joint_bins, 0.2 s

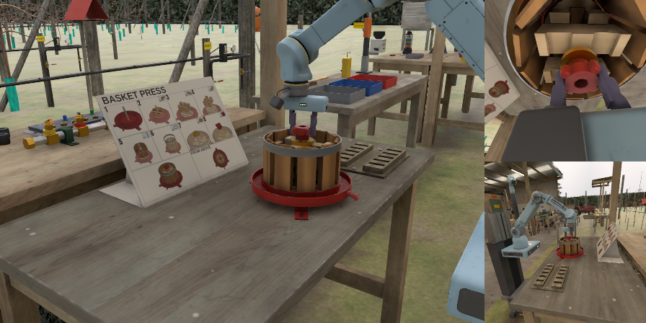R joints 0 37 -6 89 -14 64 54, 620 -32 973, 0 -1 -100, -97 -22 0, 40. Torso joints 507. Base. Camera 93 908 1256, 56 -76 -32, -81 -59 -1

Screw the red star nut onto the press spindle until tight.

115 130 104 128 142 130 195 108 128 128 128 128
